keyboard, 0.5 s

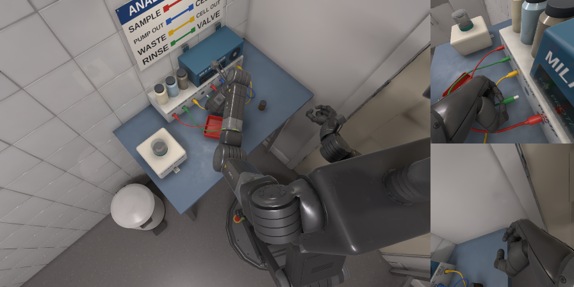R 389 828 488, -52 40 75, 85 18 50, 10, tips 17 30 106, 17 65 108, 7 44 74, -10 41 65, -22 39 59. L -2 931 575, -6 91 42, 68 -27 68, 0, tips 17 -36 107, 19 -53 108, 7 -45 63, -10 -43 56, -22 -42 51. Base. Camera 958, 1 93 38, 100 -1 0

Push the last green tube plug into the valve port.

L> a12 f2 w10 k2 q2 l1
